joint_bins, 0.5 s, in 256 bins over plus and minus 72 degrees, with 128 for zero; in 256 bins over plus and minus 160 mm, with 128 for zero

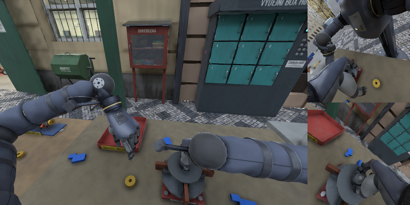R joints 91 20 -85 124 -123 96 -90, 434 16 939, 0 -1 -100, 98 17 0, 31, tips 15 24 124, 24 70 125, 5 69 125, -10 40 63, -21 39 57. L joints 91 67 -71 117 132 -89 -58, 356 214 1014, 0 1 -100, 41 91 1, 35, tips 15 -12 124, 15 -81 125, 6 -43 74, -10 -40 66, -22 -39 59. Torso joints 603. Base. Camera 136 31 1342, 82 30 -48, 34 -94 0

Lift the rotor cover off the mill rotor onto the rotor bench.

134 128 134 127 136 131 126 43 127 121 133 129 132 130 128 131 130 128 128 125 128 128 126 128 128 128 128 128 128 128 93 128 128 128 128 128 128 128 128 128 128 128 128 128 128 128 128 128 128 128
